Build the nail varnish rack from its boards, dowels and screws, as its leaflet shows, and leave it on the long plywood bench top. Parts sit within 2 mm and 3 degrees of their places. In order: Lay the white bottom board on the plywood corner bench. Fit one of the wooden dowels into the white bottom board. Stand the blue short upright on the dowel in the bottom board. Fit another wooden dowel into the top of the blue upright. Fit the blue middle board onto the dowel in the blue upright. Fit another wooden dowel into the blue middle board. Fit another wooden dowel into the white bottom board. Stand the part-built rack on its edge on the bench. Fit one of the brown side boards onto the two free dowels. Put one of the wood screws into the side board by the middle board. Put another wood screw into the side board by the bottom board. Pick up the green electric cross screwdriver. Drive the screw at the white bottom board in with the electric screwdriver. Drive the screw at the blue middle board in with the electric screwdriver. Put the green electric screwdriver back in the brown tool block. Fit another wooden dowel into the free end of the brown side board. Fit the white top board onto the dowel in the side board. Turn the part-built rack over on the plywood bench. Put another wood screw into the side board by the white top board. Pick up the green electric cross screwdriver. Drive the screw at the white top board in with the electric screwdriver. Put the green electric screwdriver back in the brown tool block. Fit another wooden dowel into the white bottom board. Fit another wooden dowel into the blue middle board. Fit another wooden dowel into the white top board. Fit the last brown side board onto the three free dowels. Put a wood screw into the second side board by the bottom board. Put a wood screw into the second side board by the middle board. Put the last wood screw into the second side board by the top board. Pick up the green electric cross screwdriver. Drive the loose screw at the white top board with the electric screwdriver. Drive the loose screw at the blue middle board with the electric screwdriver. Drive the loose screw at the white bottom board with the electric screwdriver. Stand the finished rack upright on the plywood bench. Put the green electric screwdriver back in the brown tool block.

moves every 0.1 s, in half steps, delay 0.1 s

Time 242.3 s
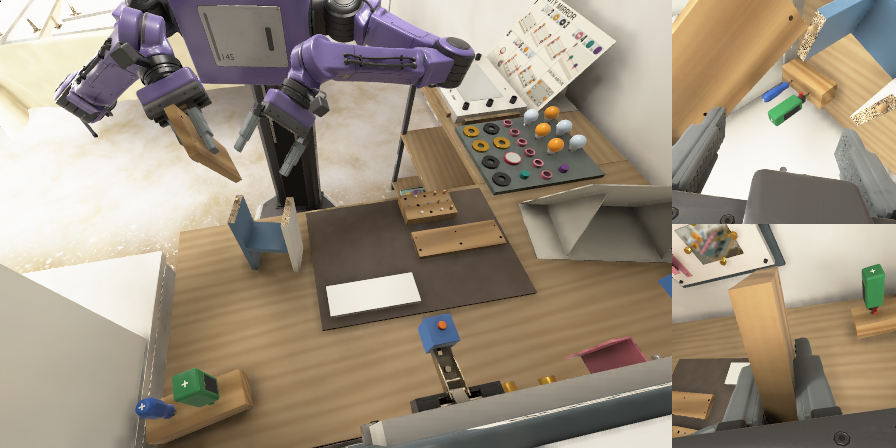C556 R447596344546550427411521459020e356613411 L464617360451560437572568508094e566605426

R502510504493500520500 L522510477553442492500
R502512507492500524500 L524510475553442492500
R502518507488500529500 L522508477553442492500
R501522508486498535500 L524506475555442494500
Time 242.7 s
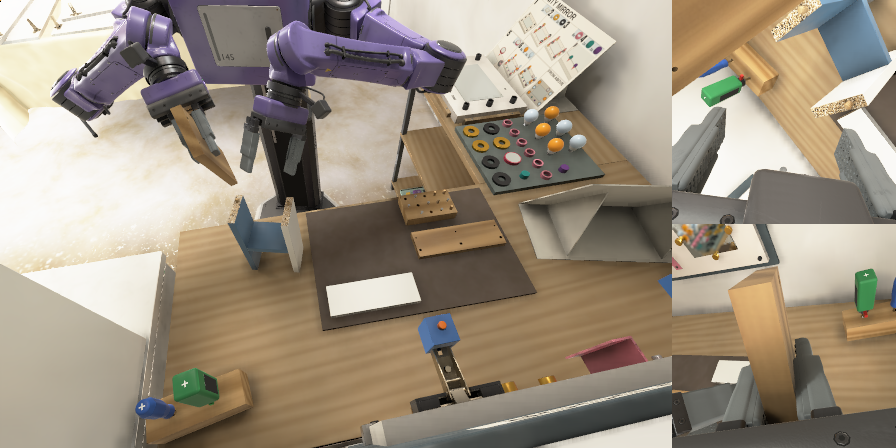C556 R447597344541552425410511458020e356610410 L468619356473580446564556552094e557601414

R500534507482498544500 L524506478554442495500
R499546504480498553500 L525506476554442495500
R496558502477500558500e512470491 L525504476552444494500
R496564499476500559500 L525504476552444494500
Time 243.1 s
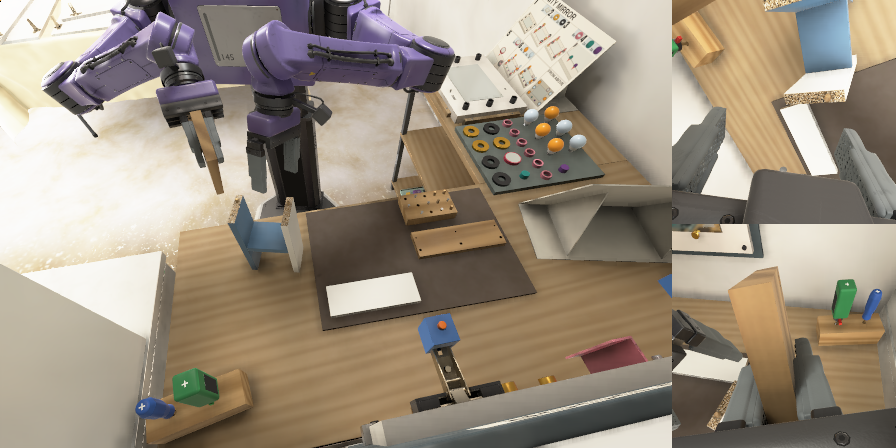C556 R447603345529552420411486458020e356605409 L472621351491594468542532585094e547594406

R494568498475500561500 L520502480546450495500
R494568495475498561500 L515500486536460495500
R496566495472498561500 L510498493524472498500
R499560494472498561500
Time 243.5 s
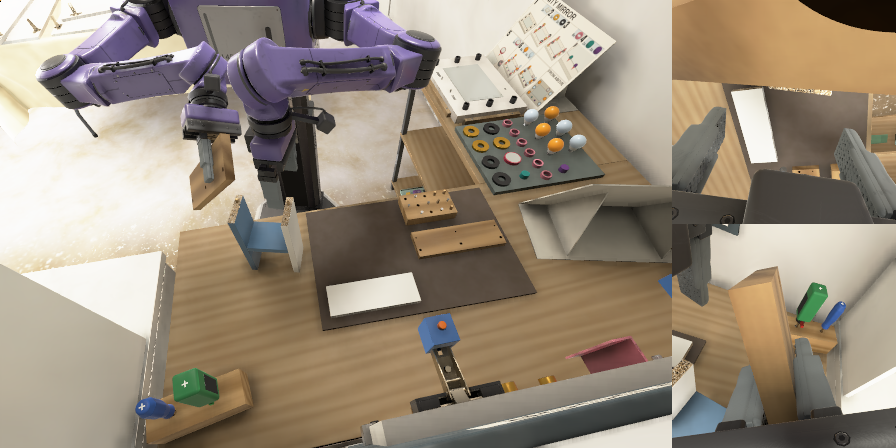C556 R447614345512546412422449463020e358600408 L475621348499600495515505599094e538589402

R507552498470498560500
R513544500471498558500e553474482
R516538502474498555500e562476484 L500500500
R520530503475500554500e561476485
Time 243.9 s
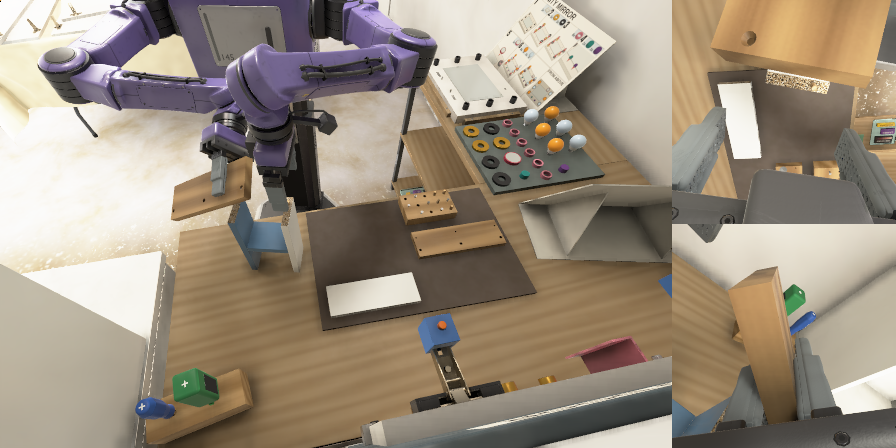C556 R447624344499532405446420474020e365596405 L476621347500600500508500600094e537588401

R525524506475498554500
R533520510475498554500
R538520513474498551500
R542526514477498548500
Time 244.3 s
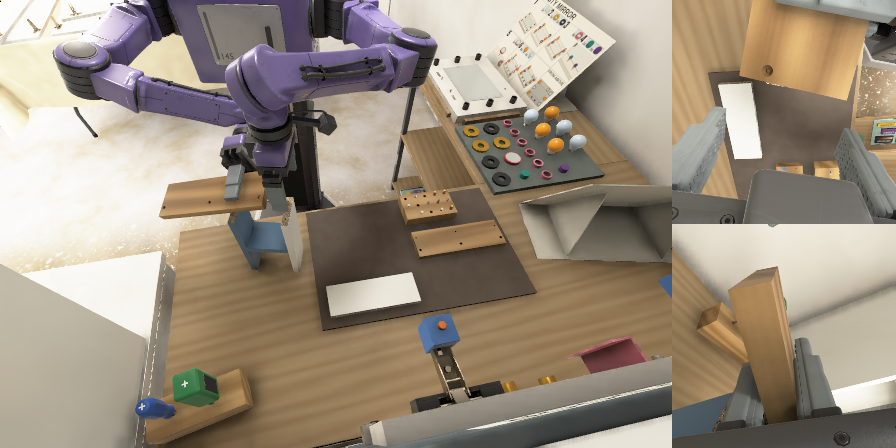C556 R451629344493515401474404487020e376591403 L476621347500600500508500600094e537588401

R536534512481498538500
R524544511488498526500
R512540507
R505526504
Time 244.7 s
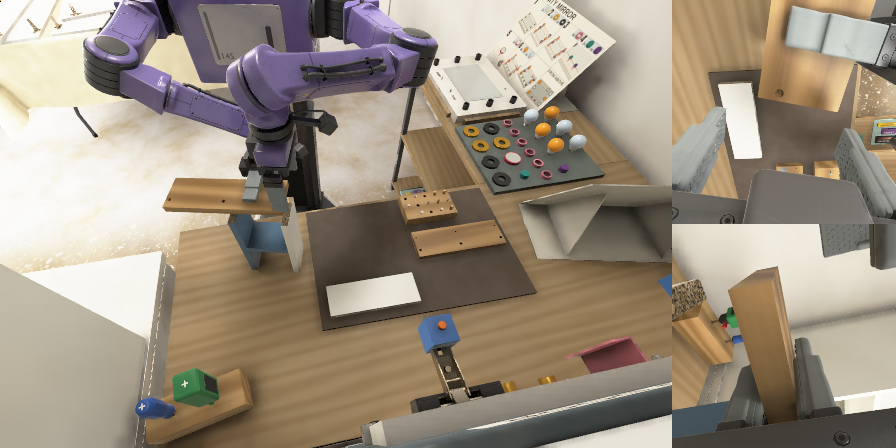C556 R457634346492501400498400499020e389590403 L476621347500600500508500600094e537588401

hold
R499502502
hold
hold
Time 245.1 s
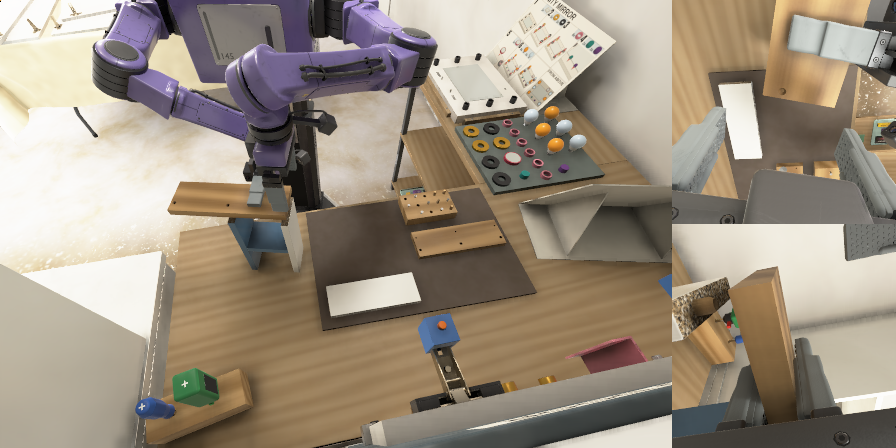C556 R458637347492500400499400500020e391592403 L476621347500600500508500600094e537588401

R500510500499500502500
R500520500
R500528500
R500526500
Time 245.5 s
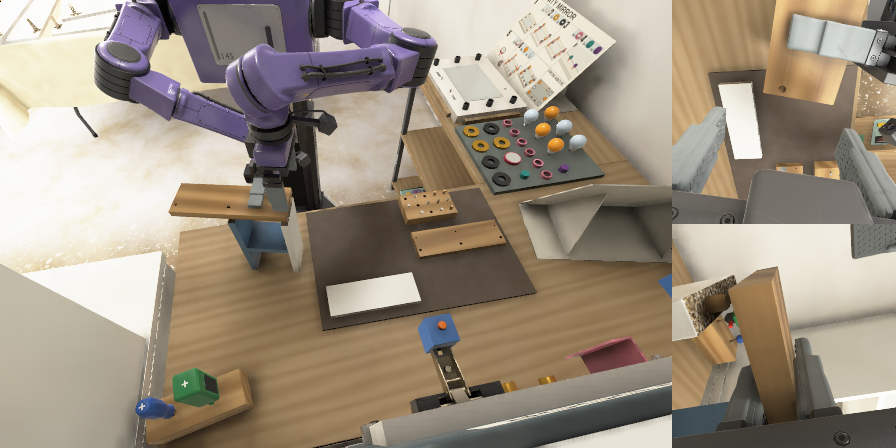C556 R458640346492500400500400500020e392593403 L476621347500600500508500600094e537588401

R500518500
hold
R499506502
hold
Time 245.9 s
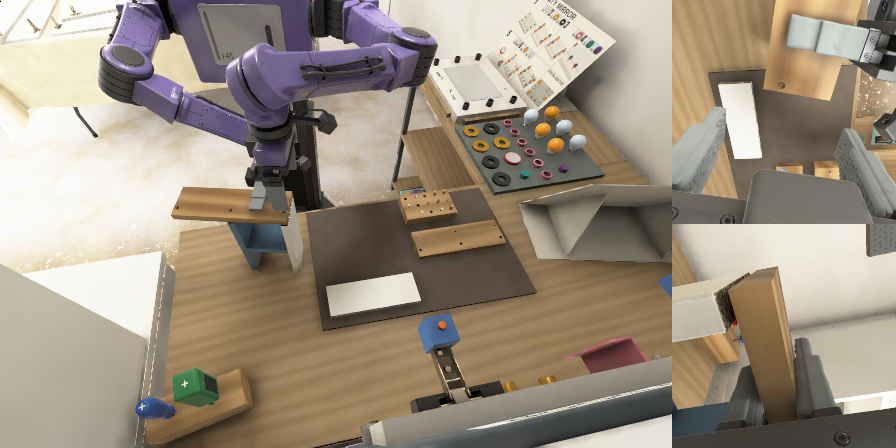C556 R458642346492500400500400500020e392595403 L476621348500600500508500600094e537588401

hold
R499512502
R499520502
R499528502
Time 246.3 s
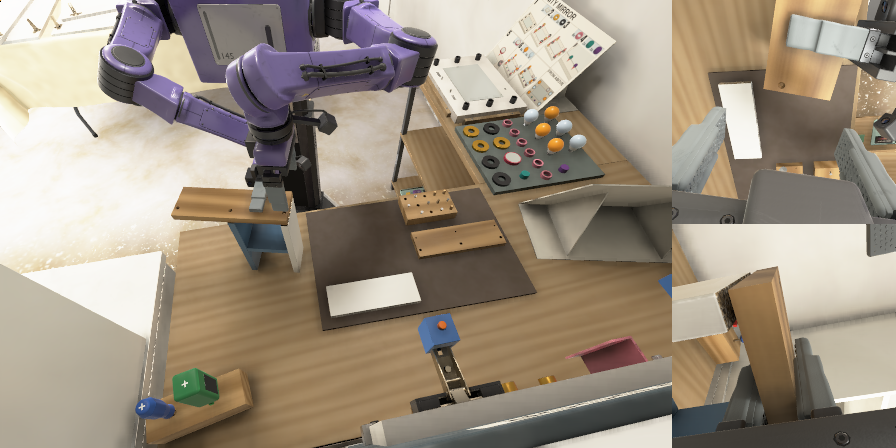C556 R458642346492500400500400500020e392595403 L476621348500600500508500600094e537588401

R499532502
R499530502
hold
hold
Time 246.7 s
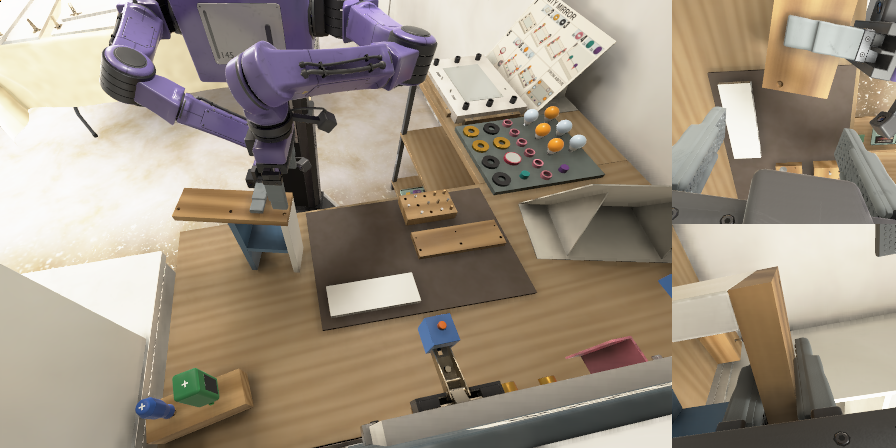C556 R458643346492500400500400500020e393596403 L476621348500600499508501600094e537588401

hold
R499514502 L519514502501498498500
R499502502 L536526512
R499498502 L561540525501496498500e560532530
R500498500500500500530 L578548536502494501500
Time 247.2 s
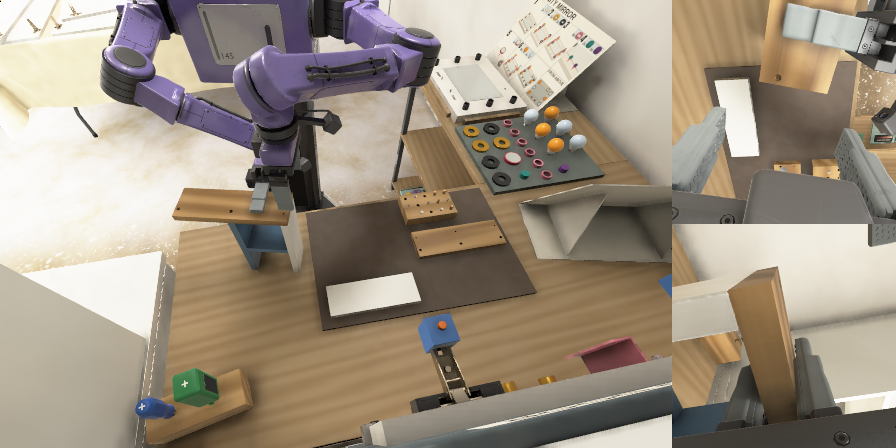C556 R458643346492500400500400500020e393596403 L479623349501600500507500600094e539589402

L597556550502492501500
L613560562500490500500
L626566569500490500500
R501500506 L632566571500490500500
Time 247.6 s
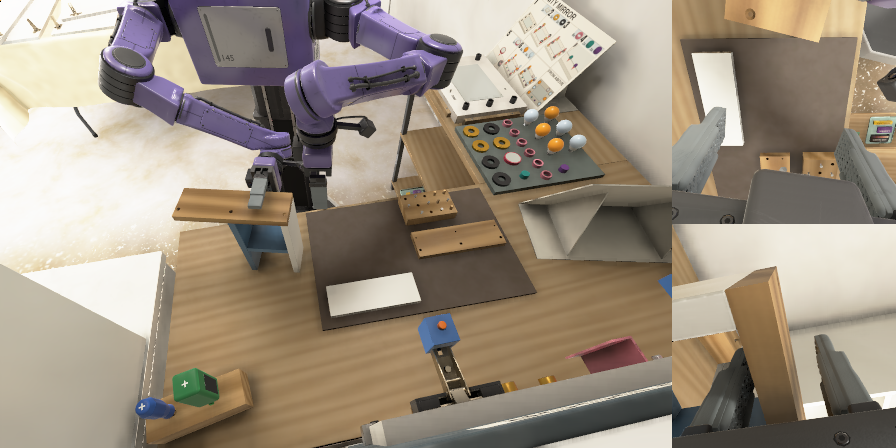C556 R458643346492500400500400500050e393595403 L496633358500600500503500600094e554596411

R502502521 L635566571501490498500
R503502542 L633564572503488500460
R505500571 L632566571503488500460
R507500588 L631568573501486498460
